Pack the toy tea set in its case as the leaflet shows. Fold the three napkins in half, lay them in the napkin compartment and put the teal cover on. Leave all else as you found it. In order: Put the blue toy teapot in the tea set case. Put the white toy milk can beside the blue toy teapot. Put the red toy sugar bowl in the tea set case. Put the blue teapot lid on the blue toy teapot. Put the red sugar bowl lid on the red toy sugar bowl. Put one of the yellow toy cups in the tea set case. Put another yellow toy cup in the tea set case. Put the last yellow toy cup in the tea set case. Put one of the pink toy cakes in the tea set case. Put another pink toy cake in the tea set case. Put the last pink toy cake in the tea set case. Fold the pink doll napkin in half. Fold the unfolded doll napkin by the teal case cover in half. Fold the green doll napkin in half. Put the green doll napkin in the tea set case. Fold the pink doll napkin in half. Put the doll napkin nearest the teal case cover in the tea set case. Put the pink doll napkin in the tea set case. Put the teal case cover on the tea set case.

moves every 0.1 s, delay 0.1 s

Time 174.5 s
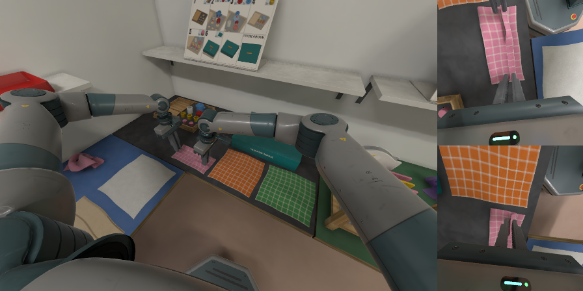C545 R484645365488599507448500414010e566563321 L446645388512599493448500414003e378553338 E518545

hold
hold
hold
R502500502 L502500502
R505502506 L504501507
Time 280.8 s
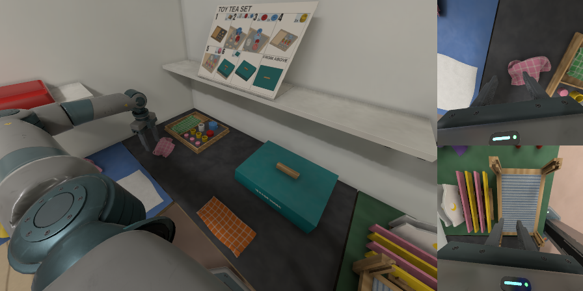C542 R628601235498600502422499437036e645545152 L411635402498600500530500595071e366557331 E538542

L506499507 B491500500
L507499508 B490500500
L508499510 B489500500
L509499511 B488500500
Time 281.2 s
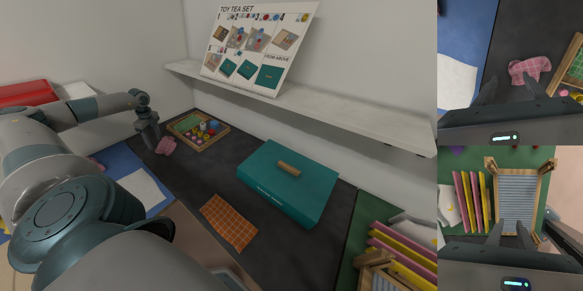C542 R628601235498600502422499437036e645545152 L413635405498600500530500595071e368557334 E538542

L509499511 B487500500
L509499511 B486500500
L510498512 B486500500
L510498513 B485500500
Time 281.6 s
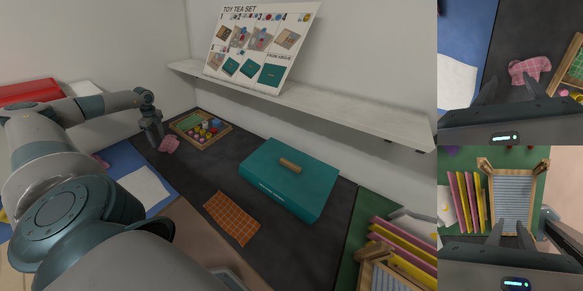C542 R628601235498600502422499437036e646545152 L417635409498600500530500595071e371556339 E538542

L512499514 B485500500
L512499514 B484500500
L512499514 B484500500
L512499514 B483500500
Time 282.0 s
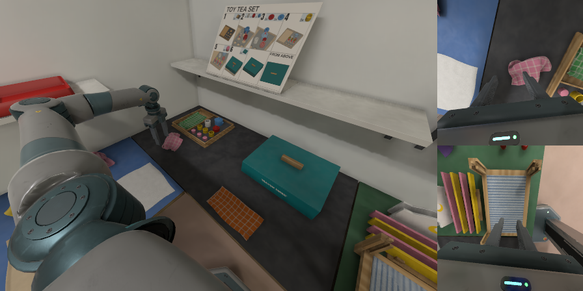C542 R628601235498600502422499437036e646545152 L421635415498600500530501595071e376555344 E538542

L512499515 B483500500
L512499515 B483500500
L512498515 B483500500
L513499515 B483500500
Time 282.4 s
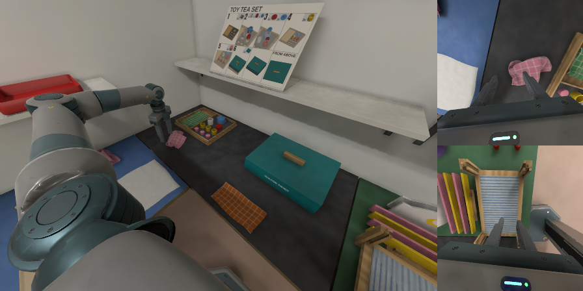C542 R628601235498600502422499437036e646545152 L425635420498600500530501595071e381554350 E538542

L513498515 B483500500
L513498515e517496515 B483500500
L512498515e517496515 B483500500
Re500499501 L512499514e517495514 B484500500
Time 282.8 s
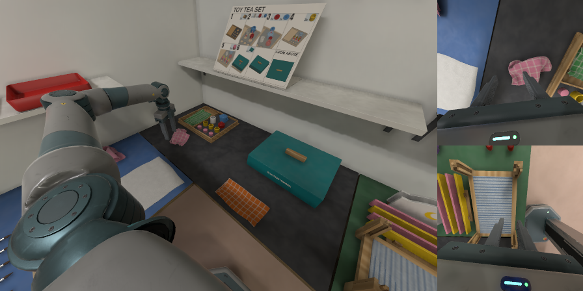C542 R627602235498600502422499437036e646545152 L430635426498600500530500595071e387554355 E538542

L511500514 B485500500
L511498514 B485500500
L511498513 B485500501
L510499512 B486500500
